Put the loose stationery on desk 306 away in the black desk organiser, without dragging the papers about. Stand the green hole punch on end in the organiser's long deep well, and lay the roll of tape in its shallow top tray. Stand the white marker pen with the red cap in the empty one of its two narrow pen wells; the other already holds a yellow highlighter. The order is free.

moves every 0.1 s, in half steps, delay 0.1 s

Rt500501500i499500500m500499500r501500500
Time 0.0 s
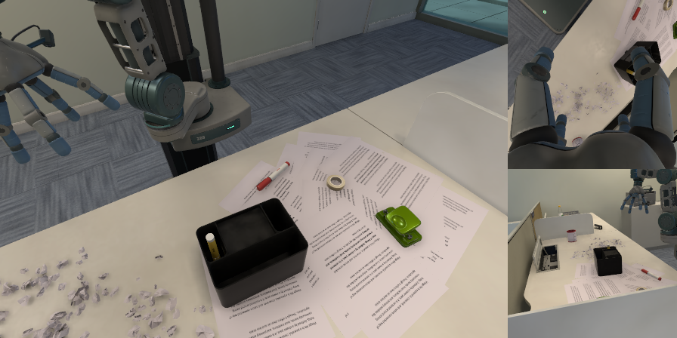C546 R410572351534594491544476414161t500407658i593500658m500593658r407500658e430521400

Rt500505500i500500499m500500499r500500499
Rt500525507i489500504m500485505r515500505
Rt500526506i488500504
Rt500523503i488500503m500485504r515500504
Rt500513500m500486503r515500503
Rt500511499i494500501m500489502r515500503
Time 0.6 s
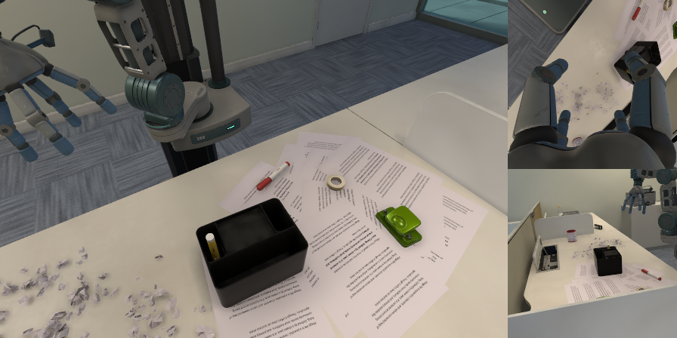C546 R410572351534594491544476414122t500436663i581500661m500577662r423500662e430521400

Rt500510498i494500501m500490501r515500502
Rt500509497i494500500r515500501
Rt500509497i495500500m500495500r515500501
Rt500509497i496500500m500495500r515500500
Rt500506497i495500499m500495499r515500499
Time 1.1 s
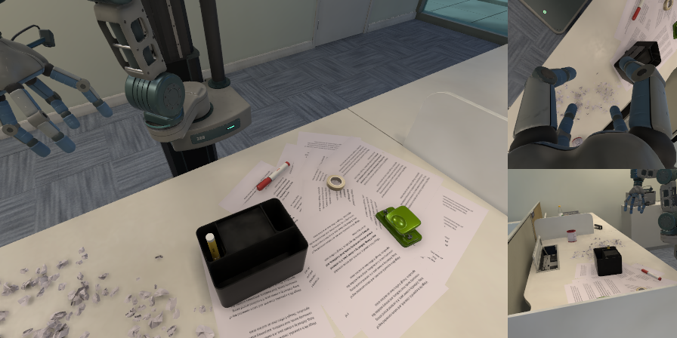C546 R410572351534594491544476414095t500452660i572500662m500565664r445500665e430521400

Ri495500499m500495499r515500498
Ri495500500m500495499r515500498
Ri494500499m500495499r515500497
Ri494500499m500495499r515500496e513500493
Ri495500499m500495499r514500496e523502489
